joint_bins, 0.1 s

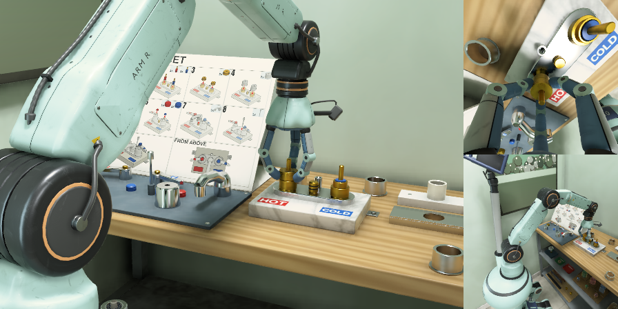R joints 1 28 78 0 64 167, 548 -7 63, -1 0 -100, -98 -21 1, 29, tips 0 -22 146, 20 12 147, -19 11 146. Torso joints 190. Base. Camera -411 -476 387, 82 51 -26, 53 -85 1

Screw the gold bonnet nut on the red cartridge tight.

128 128 127 128 129 125 48 128 124 129 133 131 130 123 131 130 128 128 128 128
